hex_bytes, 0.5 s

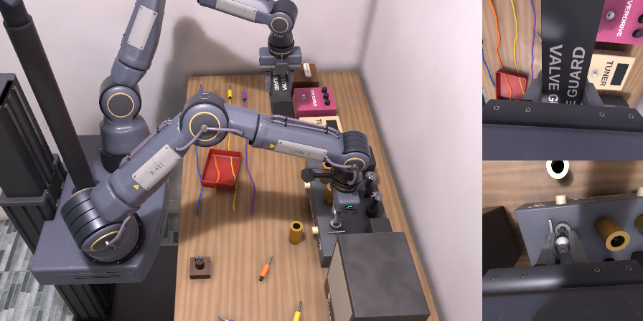R 226 937 656, 0 100 0, -4 0 100, 20. L 98 857 1046, 0 100 0, 100 0 4, 49. Base. Camera 1050, -1 75 66, 100 1 0

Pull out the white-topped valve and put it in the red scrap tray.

B1C85D71A800800800FFF7FE800800800800800A61800800800
